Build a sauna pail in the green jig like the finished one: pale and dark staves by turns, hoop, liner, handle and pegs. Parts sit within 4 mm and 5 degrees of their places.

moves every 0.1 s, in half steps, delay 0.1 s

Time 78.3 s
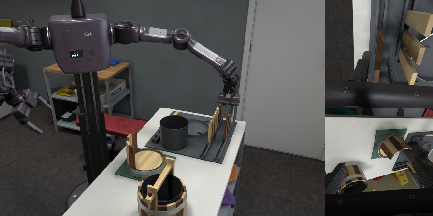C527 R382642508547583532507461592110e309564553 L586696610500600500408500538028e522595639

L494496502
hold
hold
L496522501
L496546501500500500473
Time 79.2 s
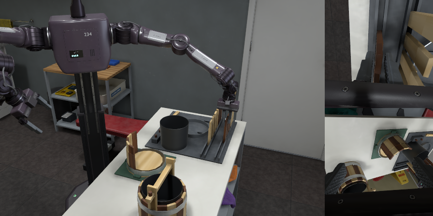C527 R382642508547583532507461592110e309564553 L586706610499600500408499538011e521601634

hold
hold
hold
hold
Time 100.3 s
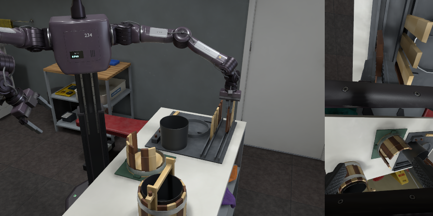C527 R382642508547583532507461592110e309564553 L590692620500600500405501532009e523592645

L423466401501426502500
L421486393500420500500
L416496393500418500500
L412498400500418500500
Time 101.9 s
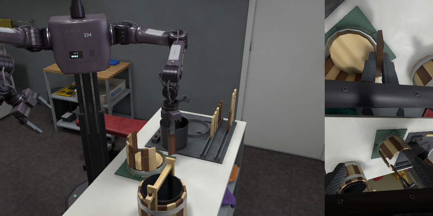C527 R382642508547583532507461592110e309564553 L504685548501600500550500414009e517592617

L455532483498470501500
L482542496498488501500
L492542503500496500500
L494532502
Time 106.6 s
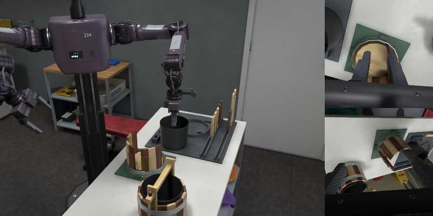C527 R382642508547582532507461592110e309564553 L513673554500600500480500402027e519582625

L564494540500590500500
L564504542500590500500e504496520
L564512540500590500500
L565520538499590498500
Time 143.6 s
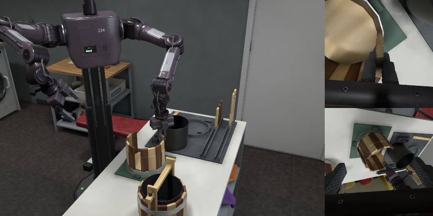C527 R405642532543582537498461592110e329565569 L497705566500600500592500538009e514601630

hold
hold
L499498503
L499494503
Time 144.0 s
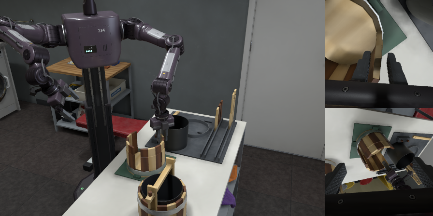C527 R405642532543582537498460592110e328565569 L497706566500600500592500538027e514601630

L499480503e497484492
L501460504e504476499
L513436515500502500500e516466516
L529422530500508500500
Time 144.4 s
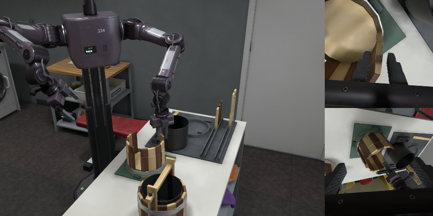C527 R405642532543582537498460592110e328565569 L497702566500600500592500538027e515598631

L556432555500516500500
L578452577501522502500
L590470586501524502500
L592482588500524500500
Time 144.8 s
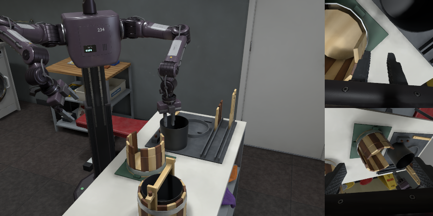C527 R405642532543582537498460592110e328564569 L508687577500600499596500528027e524589644

L592490588502526499500
L592494588502526499500e517488577
L592498588500526500500e512492574
L592498588500526500500e509498573
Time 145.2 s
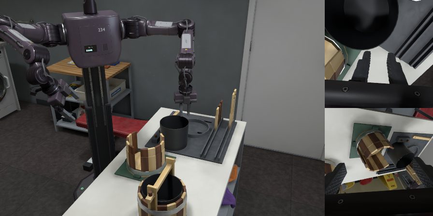C527 R406642532543583537498461592110e329564569 L529685596500600500600500509027e531587665

L593498590501526497500
L590500588501526497500
L590502588500526500500
L590504588500526500500
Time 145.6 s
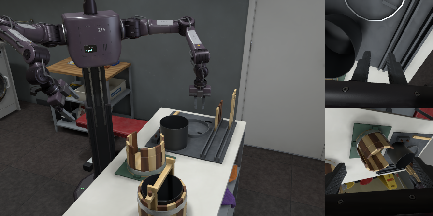C527 R406642532543583537498461592110e329564569 L550685615500600500599500489027e532587681

L590510586499526498500
L586516583499526498500
L574526572502522499500
L559534556502518499500
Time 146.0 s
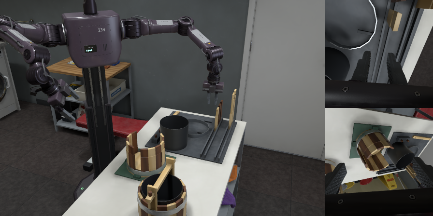C527 R406642532543583537498461592110e329564569 L573688636500600500595500468027e531589690

L532534532499510498500
R496500501 L510528511
L499514503
L496502501
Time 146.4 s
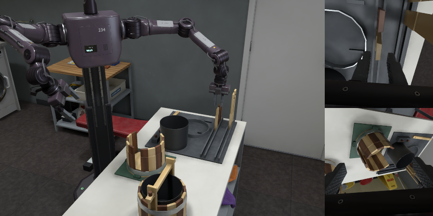C527 R406642532543583537498460592110e329564569 L579696642500600500593500462027e531591688

hold
hold
hold
hold
L496498499
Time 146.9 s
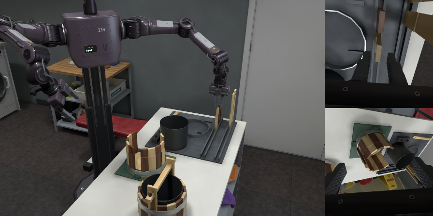C527 R406642532543583536498461592110e329564569 L579696642500600500593500462027e531591688

L494496500
hold
hold
hold
hold
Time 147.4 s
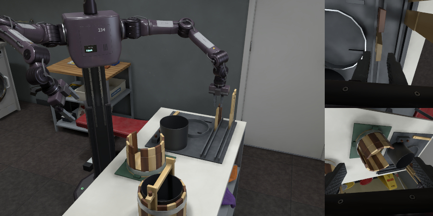C527 R406642532543583537498461592110e329564569 L579696642500600500593500462027e531591688

L496522501
L496546501500500500473
L496550501
L497540503
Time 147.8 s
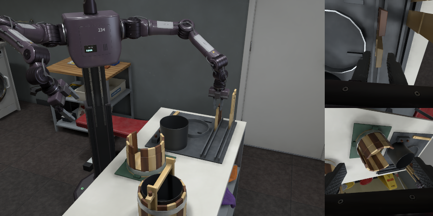C527 R406642532543583536498461592110e329564569 L579703642500600500593500462027e531592685

L497522503
hold
hold
L496496501
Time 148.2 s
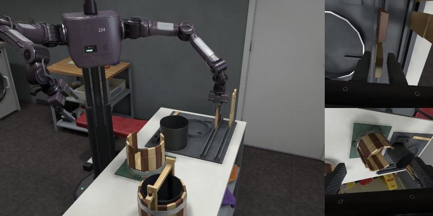C527 R406642532543583537498461592110e329564569 L579707642500600500593500462020e532594683

hold
hold
hold
L496478501
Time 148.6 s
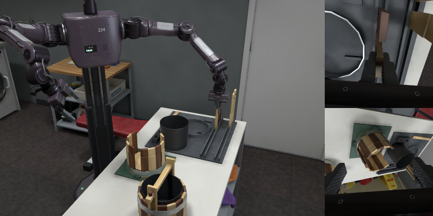C527 R406642532543583537498461592110e329564569 L579707642500600500593500462009e532594683

L494456502500502500500
L486432496
L473416488500504500500
L444416470500512500500
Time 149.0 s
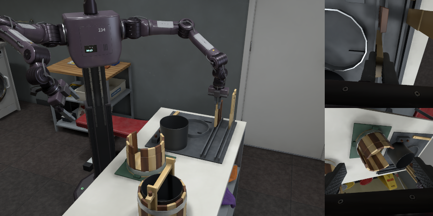C527 R406642532543583537498461592110e329564569 L576694640500600500592500460009e531590690

L415426454500518500500
L400432447502520499500
L398436445501520502500
L400438445501520502500
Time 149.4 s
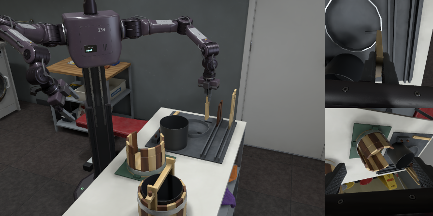C527 R406642532543583537498461592110e329564569 L559680631501600500586499449009e530589695

L398440445501520502500
L395444442501520502500e506484462
Re508502497 L392450441500522500500e508472447
L390460440500522500500e508468434
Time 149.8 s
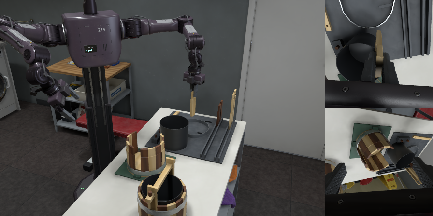C527 R406642532543583537498461592110e329564569 L537668618500600500577500436009e531587692

L388468440501522502500e503462421
L385480439501522502500e498452412
L387488438500522500500e488448401
L385494439500524500500e482458394
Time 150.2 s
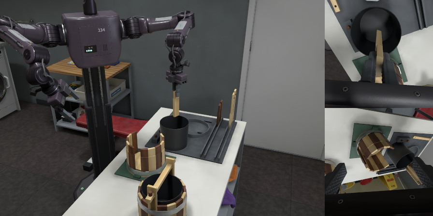C527 R406642532543583537498461592110e329564569 L513662604501600500565500424009e531578676

L385498439499524503500e470458390
L384502437499522503500e461464389
L389506438498522501500e453480389
L393528443498522501500e447500391
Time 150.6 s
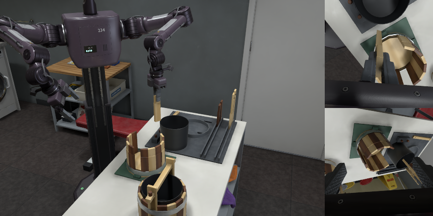C527 R406642532543583537498461592110e329565569 L488662590500600500551500414009e525569653

L405554449498520501500
L433586463500514500500
L461608479501508502500
L484610490
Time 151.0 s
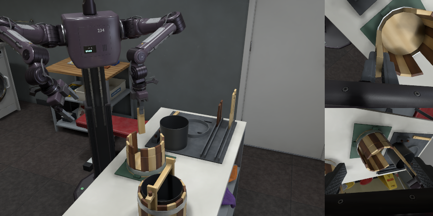C527 R405642532543582537498461592110e329565569 L469677580501600501539501408009e514573632

L497596497
L502566499
L500538500497500499500
L500516500
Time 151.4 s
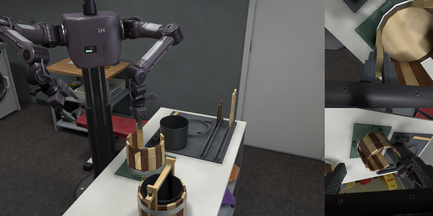C527 R406642532543583537498461592110e328565569 L468695579500600501539501408009e510585625

L501504502
hold
hold
hold
hold
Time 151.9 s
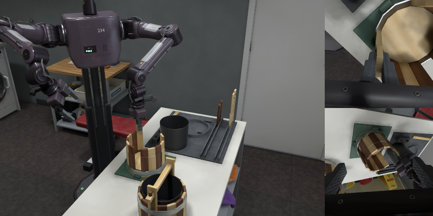C527 R405642532543582537498460592110e328565569 L468697578500600500539500408009e510586624

L501498504
L504500505
hold
hold
L498502501
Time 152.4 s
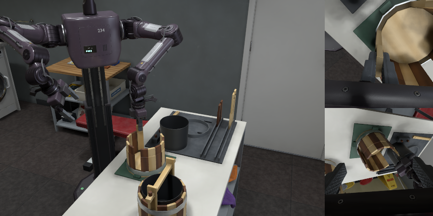C527 R405642532543582537498460592110e328565569 L468697579500600500539500408009e510586625

L496506499
L496512501
L501518502
L503524501
